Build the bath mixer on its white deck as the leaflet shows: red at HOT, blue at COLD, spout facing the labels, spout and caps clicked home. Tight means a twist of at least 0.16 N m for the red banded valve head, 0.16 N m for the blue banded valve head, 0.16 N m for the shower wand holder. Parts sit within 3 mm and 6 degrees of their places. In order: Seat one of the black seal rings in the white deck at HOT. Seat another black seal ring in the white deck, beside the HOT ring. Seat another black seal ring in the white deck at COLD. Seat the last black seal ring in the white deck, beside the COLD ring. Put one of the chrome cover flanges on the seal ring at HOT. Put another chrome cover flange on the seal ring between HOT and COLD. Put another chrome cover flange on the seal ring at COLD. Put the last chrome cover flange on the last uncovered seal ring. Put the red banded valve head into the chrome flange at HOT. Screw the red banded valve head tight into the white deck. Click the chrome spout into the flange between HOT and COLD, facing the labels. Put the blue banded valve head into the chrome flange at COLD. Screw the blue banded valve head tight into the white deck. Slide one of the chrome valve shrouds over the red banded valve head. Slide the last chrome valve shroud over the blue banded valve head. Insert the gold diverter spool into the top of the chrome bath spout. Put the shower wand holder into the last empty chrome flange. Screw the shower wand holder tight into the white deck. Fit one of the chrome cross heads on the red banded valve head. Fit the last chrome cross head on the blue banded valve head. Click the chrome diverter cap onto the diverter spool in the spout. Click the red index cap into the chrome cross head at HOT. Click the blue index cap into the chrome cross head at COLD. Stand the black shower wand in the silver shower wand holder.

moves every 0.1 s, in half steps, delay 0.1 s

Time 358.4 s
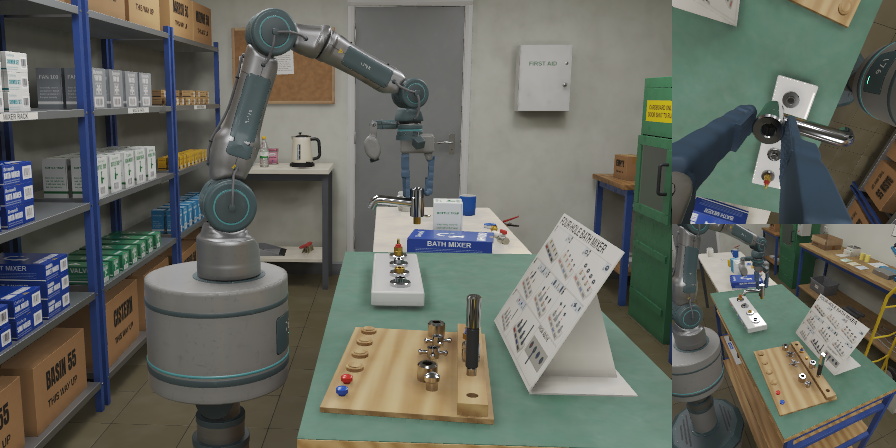C510 R547561712501600499400501509035e463462683

R497502619
R496512617
R495526611
R496540607502498502500
R496558597
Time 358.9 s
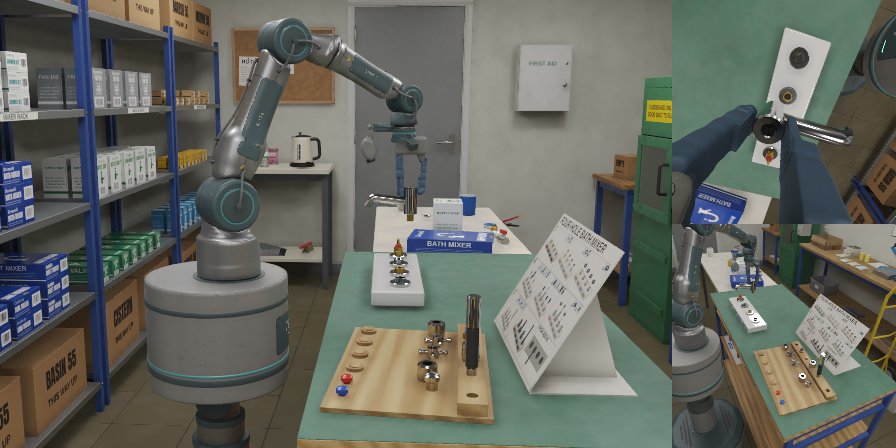C510 R546566742500600499400500507035e471467696

R497570589
R498578578
R497576568
R498560550
R498538532
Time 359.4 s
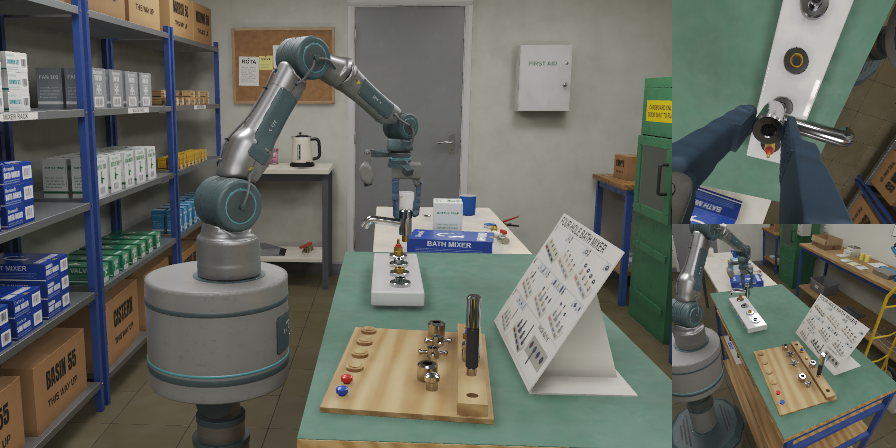C510 R545586762500600499400500507035e481476710

R499516514
hold
hold
hold
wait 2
R498496494
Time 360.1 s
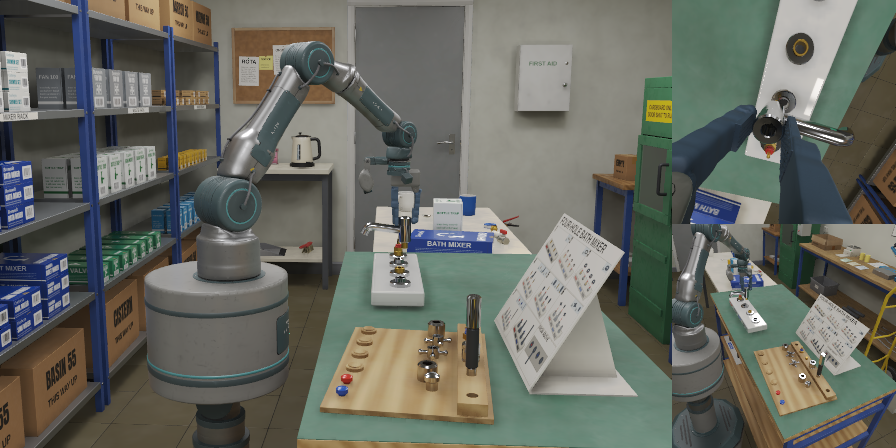C510 R545588764500600499400500507035e482477711

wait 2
R498494498
hold
R496498498
R484512497500500502500
R472528496498500502500
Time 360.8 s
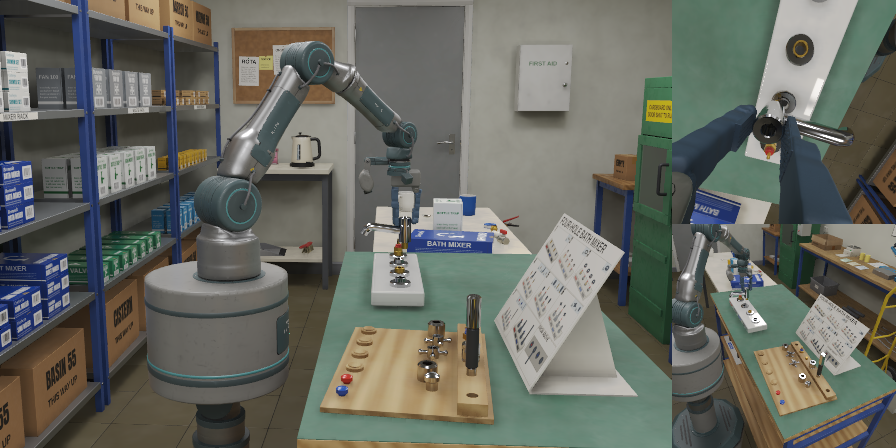C510 R545589763500600499400500507035e482477711

R474532496498500502500
R486524497498500502500
R496520496
R500520498
R498520496
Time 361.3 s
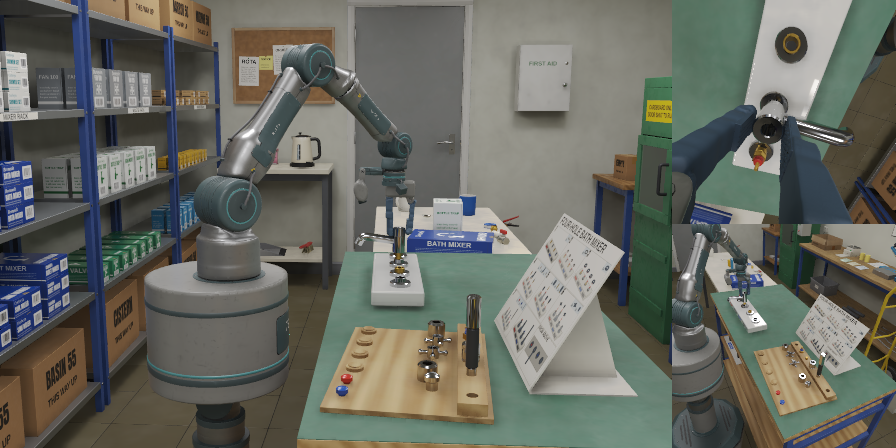C510 R541597763499600498400499507035e483479714

R496516498
R496512498
R496512496
R498516496
R498522496
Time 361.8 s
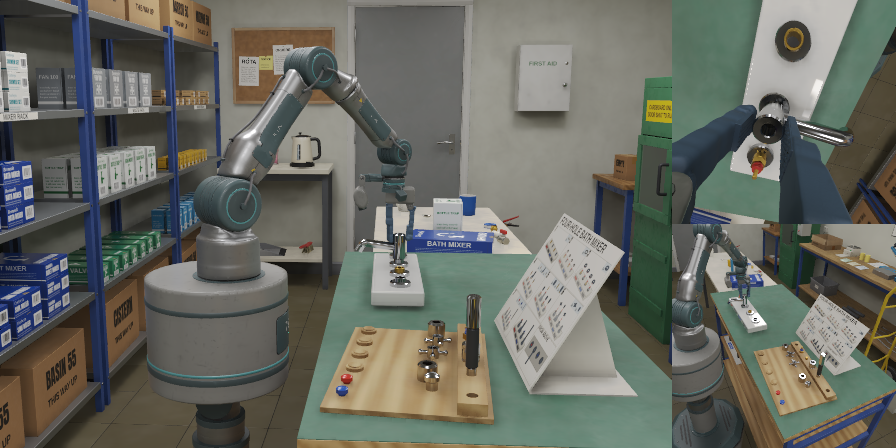C510 R541601763500600498400500507035e484480715

hold
hold
R496514496
R496510496
R496504496
R496498496
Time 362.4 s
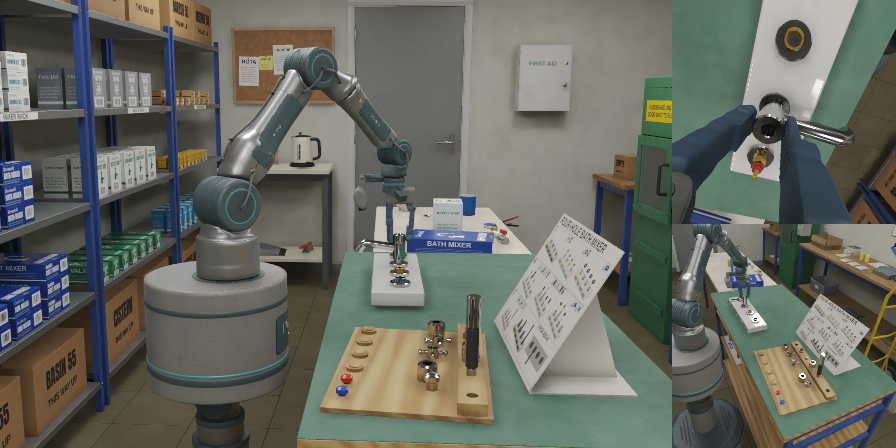C510 R541601763499600498400499507035e484480715

R496492496
R498488496
hold
hold
R498490496500500500510
R498490496500500500506
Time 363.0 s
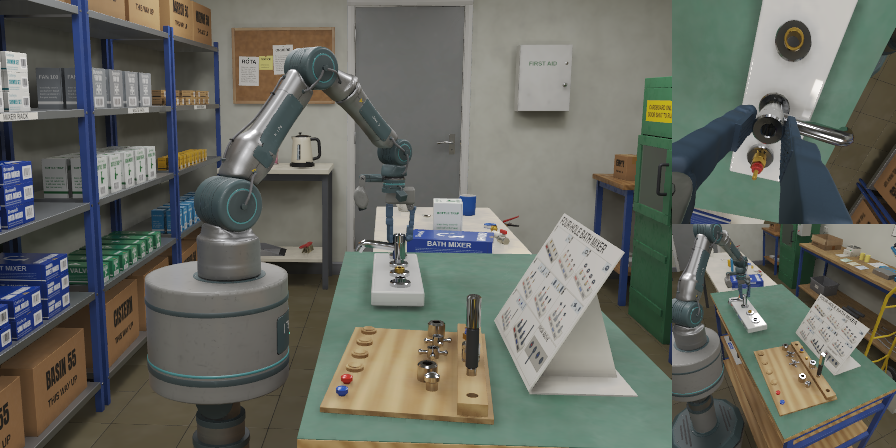C510 R541601763499600498400499507035e484480715

hold
hold
hold
hold
hold
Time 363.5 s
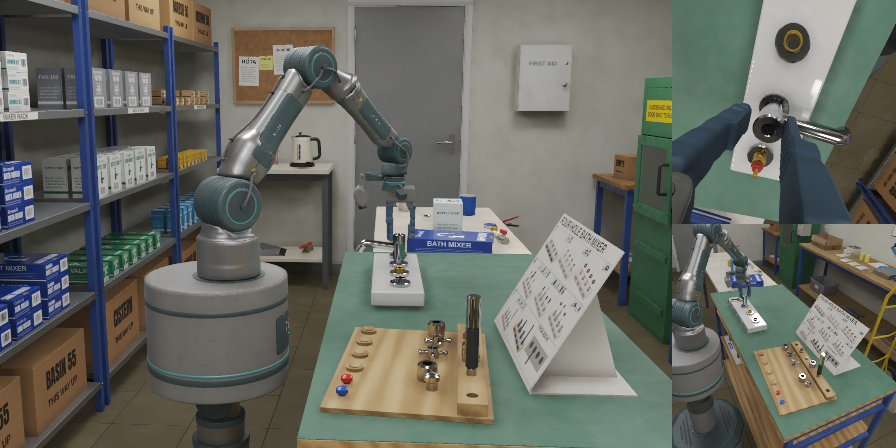C510 R541600763499600498400499507042e484480714

R498498498
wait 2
R496478498
R496458494500500500490
R500444472500496502500
R508448441500494502500
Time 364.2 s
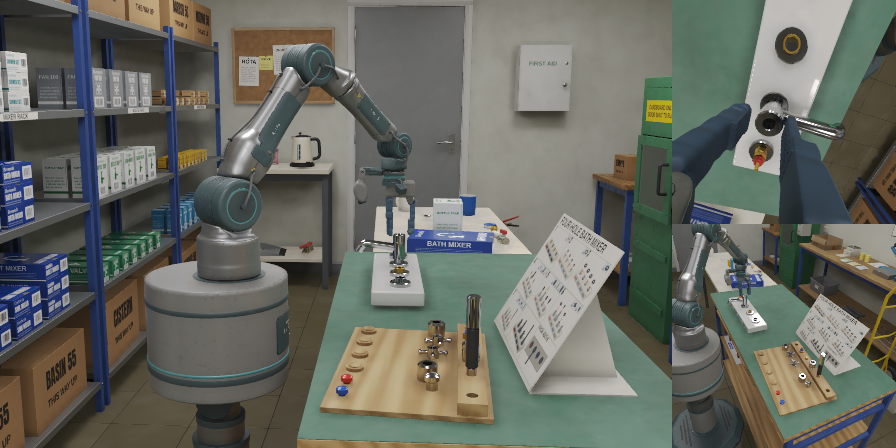C510 R541593761498600498400498506042e482477711

R515462411500492504500
R517480393500492504500
R520492385500490504500
R520496384500490504500
R520496382498490504500
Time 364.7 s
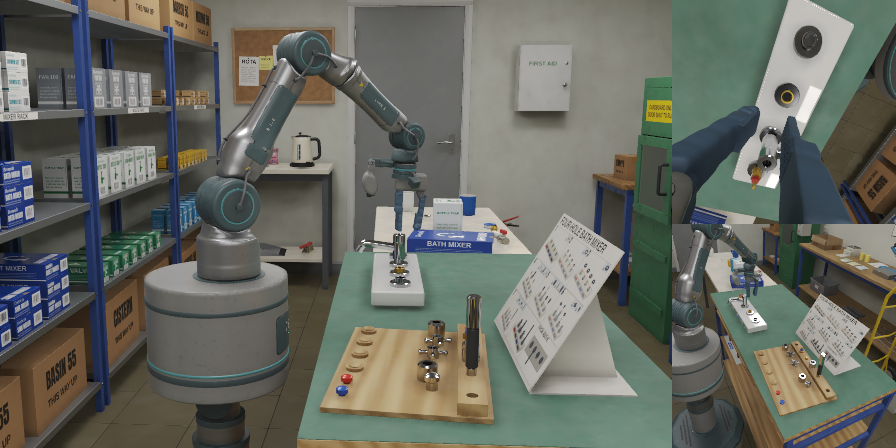C510 R546588735495600499400495498032e481471698

R519498382498490504500
R519498383498490502500
R519498381498490502500
R519498381498490504500
R519498381498490504500
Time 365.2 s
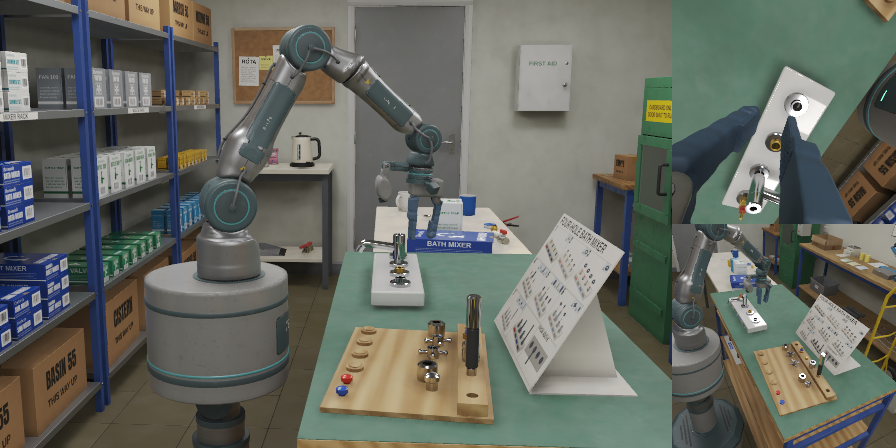C510 R552588704491600499401491489032e482470686

R520498381498490504500
R520498382497490504500
R520500382497490504500
R520498382497488504500
R520498382497488504500
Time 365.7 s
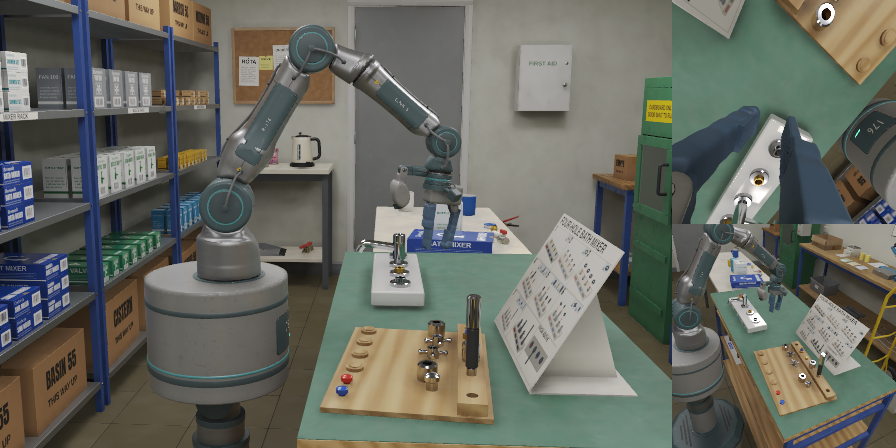C510 R557588674488599498403488479032e487471674

R521498382497490503500
R520500381497490503500
R520500381497490503500
R519504383497490503500
R521510385497490503500
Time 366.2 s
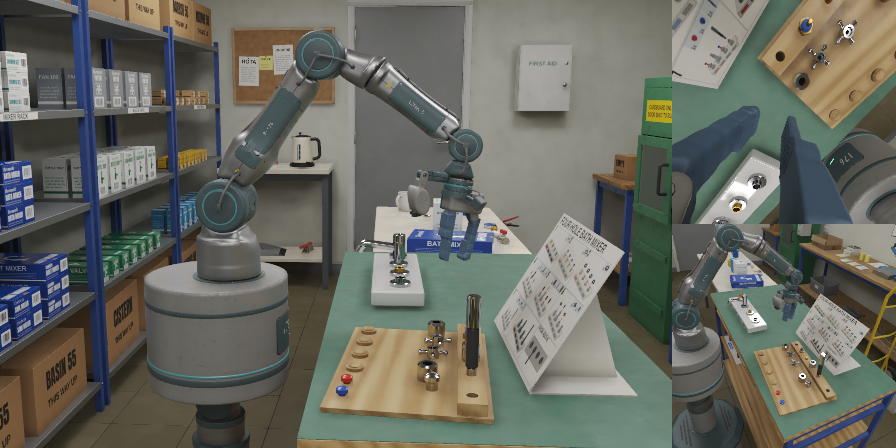C510 R563589643485599496406484471032e493476662

R521522387496492501500
R519536391496494501500
R518548400497496501500
R516556412497496501500
R512548436
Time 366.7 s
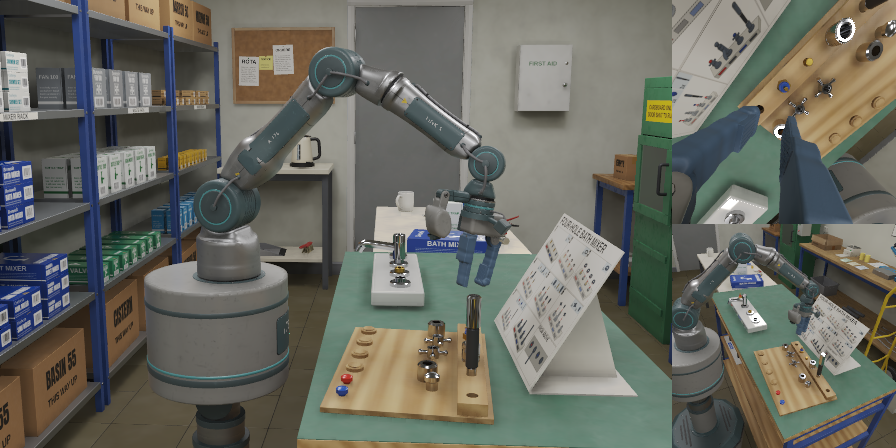C510 R568599616483598495408482466032e503487648

R508534462
R502516484
hold
hold
hold
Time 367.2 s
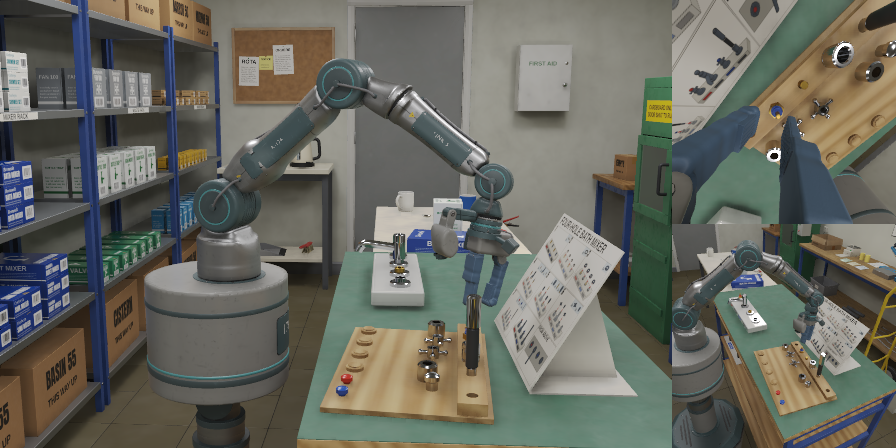C510 R569604611483598494408482465032e505491645

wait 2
R499498504
R500498506
hold
R499496504
hold
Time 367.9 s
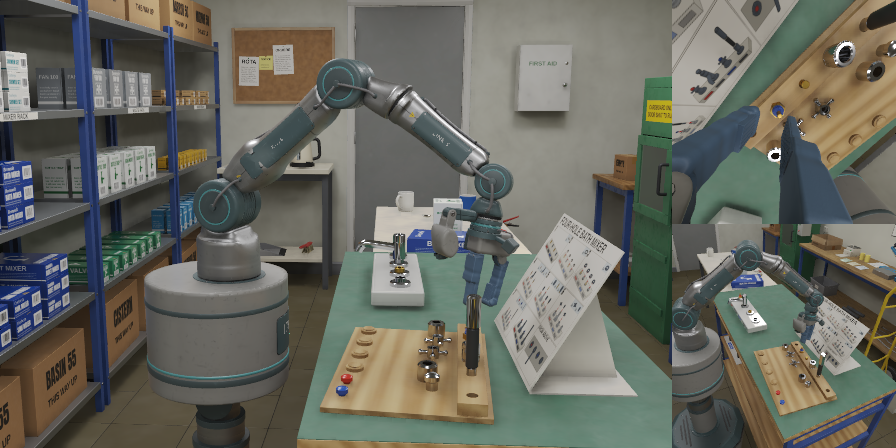C510 R570604611483598494408482465032e505491645

hold
R484516498500498500500
R474536495
R477546493500498500500
R488544498
R496542500
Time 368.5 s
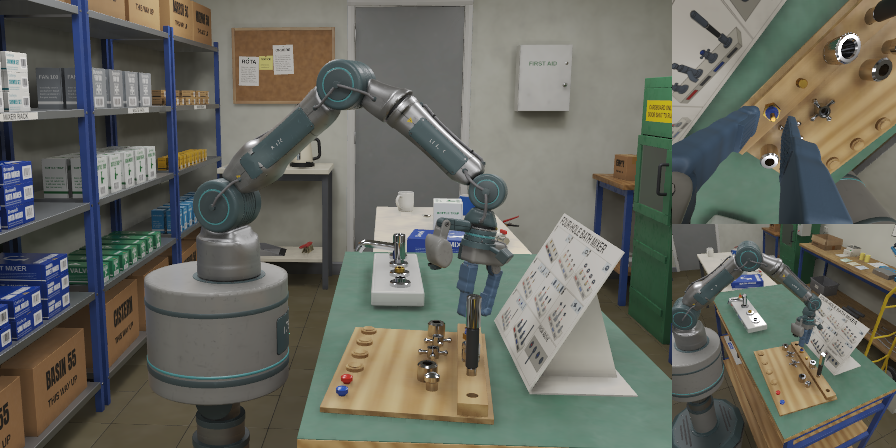C510 R566611610483598494408482464032e506493644

R497538503
R497532501
R497526503501500498496
R501514503
R503506503498500499500
